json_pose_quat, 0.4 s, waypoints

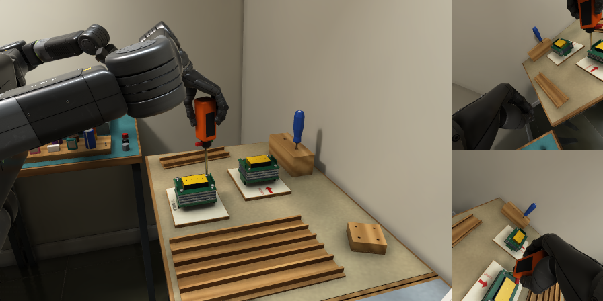R 504 92 226, -2 -4 -100, 100 6 -2, 36, tips 7 19 124, 22 68 125, 5 72 125, -12 77 121, -28 68 109. L 357 380 203, 1 -1 -100, -100 0 -1, 0, tips 14 -41 125, 21 -51 126, 4 -52 125, -13 -51 122, -27 -53 109. Base. Camera 309 -730 529, 27 87 -42, 96 -30 0
{"right": {"position": [0.504, 0.092, 0.226], "rotation": [0.005, 0.685, 0.729, -0.020], "gripper": 0.036, "thumb": [0.007, 0.019, 0.124], "index": [0.022, 0.068, 0.125], "middle": [0.005, 0.072, 0.125], "ring": [-0.012, 0.077, 0.121], "little": [-0.028, 0.068, 0.109]}, "left": {"position": [0.357, 0.380, 0.203], "rotation": [0.000, 0.706, -0.708, 0.005], "gripper": 0.000, "thumb": [0.014, -0.041, 0.125], "index": [0.021, -0.051, 0.126], "middle": [0.004, -0.052, 0.125], "ring": [-0.013, -0.051, 0.122], "little": [-0.027, -0.053, 0.109]}, "base": [0.000, 0.000, 0.000]}

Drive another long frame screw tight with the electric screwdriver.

{"right": {"position": [0.500, 0.091, 0.221], "rotation": [0.007, 0.576, 0.817, -0.019], "gripper": 0.021, "thumb": [0.030, 0.062, 0.107], "index": [0.021, 0.053, 0.120], "middle": [0.003, 0.059, 0.121], "ring": [-0.014, 0.069, 0.120]}, "left": {"position": [0.358, 0.380, 0.203], "rotation": [0.001, 0.706, -0.708, 0.004], "thumb": [0.015, -0.044, 0.124], "ring": [-0.013, -0.050, 0.122], "little": [-0.027, -0.052, 0.109]}}
